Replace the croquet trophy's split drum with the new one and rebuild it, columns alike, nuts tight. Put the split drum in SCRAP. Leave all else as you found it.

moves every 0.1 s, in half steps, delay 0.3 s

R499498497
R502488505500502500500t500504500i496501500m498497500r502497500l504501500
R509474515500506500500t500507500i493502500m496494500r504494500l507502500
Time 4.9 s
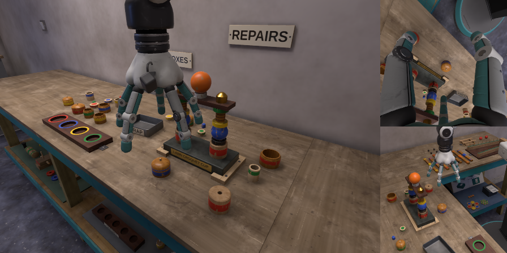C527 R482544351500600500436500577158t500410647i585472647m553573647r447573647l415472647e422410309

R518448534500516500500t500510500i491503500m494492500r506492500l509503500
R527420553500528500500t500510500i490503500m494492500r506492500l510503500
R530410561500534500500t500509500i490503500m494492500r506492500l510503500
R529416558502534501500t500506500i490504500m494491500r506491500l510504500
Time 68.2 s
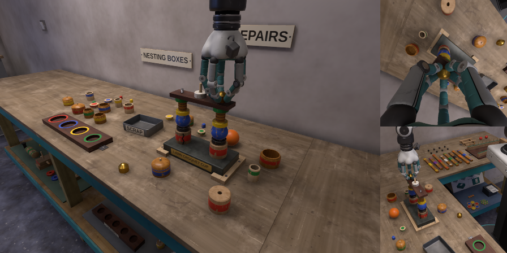C527 R519536380500600500434500575021t500482647i518495647m511516647r489516647l482494646e447418332

R498496499500394500500
R498498499501396498500
R498498499501422498500
R498496499500464500500
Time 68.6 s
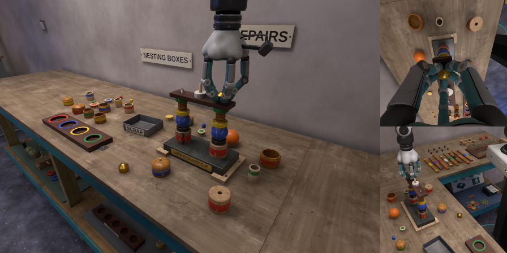C527 R519536380500600500400500506022t500482647i518495647m511516647r489516647l482494646e447418332

hold
hold
Rt500509496i489503495m493489494r507491495l510503495
R496498498500502500500t500503499i497501499m498497499r502497499l503501499
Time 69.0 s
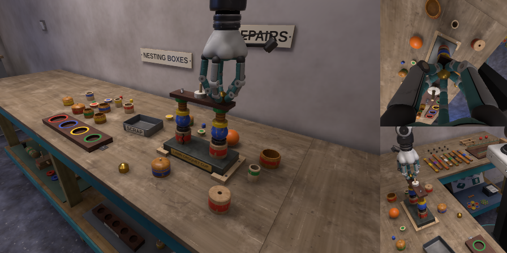C527 R519536380500600500408500461022t500482647i518495647m511516647r489516647l482494646e447418333

Rt500499500i501500500m500501500r500501500l499500500
R499498497502510501500
R499498497502546501500t500500499i500500499m500501499r499501499l499500499
R499498497500584500500t500499499i500500499m500501499
R499498497500602500500t500497499i503499499m502503499r497502499l497499499
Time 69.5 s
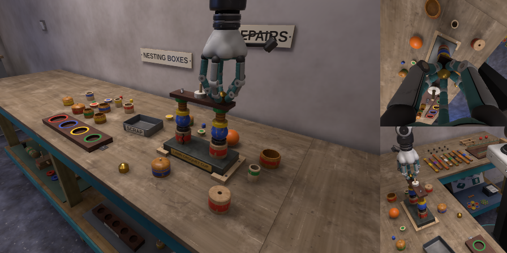C527 R519536380500600500407500463024t500481648i520494648m512517648r488517647l481494647e447418333

R498498499500606500500t500493499i506499499m503505499r496505500l493497500
R499498497500606500500i506498499r497504500
R499500497500606500500t500497500i503499500m501502500r499502501l496498501
R499500497500606500500l500500501
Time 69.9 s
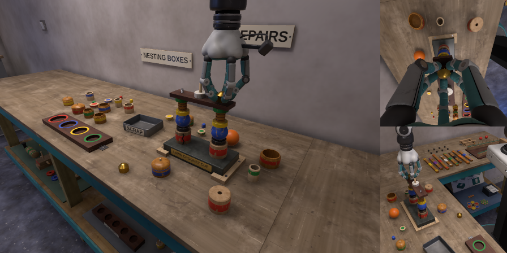C527 R519536380500600500403500524029t500478647i521493647m513519647r487518646l479494645e447418332

R499498497500606500500t500501500i499500500m500499500
R499498497500606500500i499500500r500499500
R499498497500606500500m500499500
R499498497500606500500
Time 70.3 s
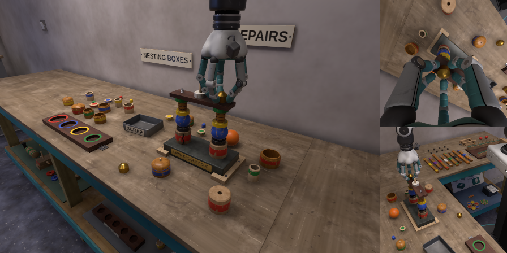C527 R519536380500600500449500586037t500474647i525492646m515522647r485521647l475492647e447418333

R499498497502606501500
R499498497502606501500
R499498497500606500500
R499498497500604500500
